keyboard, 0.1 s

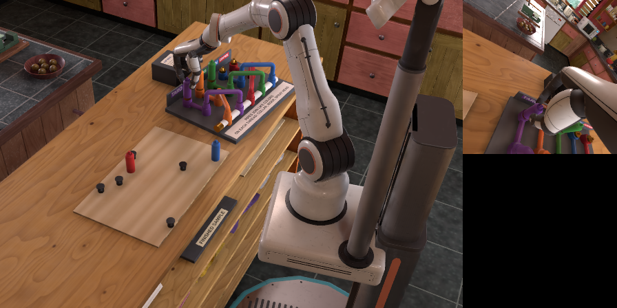R -103 1116 1670, 0 100 1, -73 0 69, 13, tips 23 43 176, 22 90 178, 10 63 99, -14 59 88, -30 57 80. Base. Camera 1234, 3 65 76, 100 -5 0

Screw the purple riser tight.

> z4 thumb -5 0 0 index 5 -1 0
